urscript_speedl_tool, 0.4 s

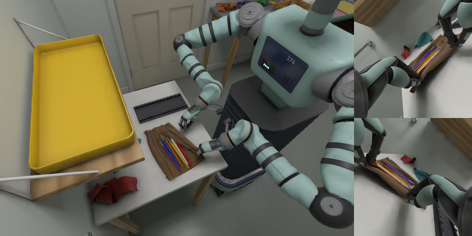R 58 666 437, -16 96 -23, -86 -25 -44, 0, tips 12 34 104, 19 43 106, 3 43 105. L 114 667 318, -29 96 4, 90 25 34, 0, tips 12 -32 105, 19 -40 105, 5 -40 106. Base. Camera 709, 2 80 59, 100 -3 0

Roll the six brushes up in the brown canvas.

speedl(in_tool([-0.034, 0.039, 0.004, 0.18, -0.11, 0.04]), a=5) # right
rq_move(123) # right
set_thumb([0.000, -0.040, -0.001]) # right
set_index([-0.007, 0.039, -0.004]) # right
set_middle([0.001, 0.040, -0.003]) # right
speedl(in_tool([0.000, 0.000, 0.000, 0.00, 0.00, 0.00]), a=5) # left
rq_move(253) # left
set_thumb([0.000, 0.000, 0.000]) # left
set_index([0.000, 0.000, 0.000]) # left
set_middle([0.000, 0.000, 0.000]) # left
set_base([0.000, 0.000, 0.000])
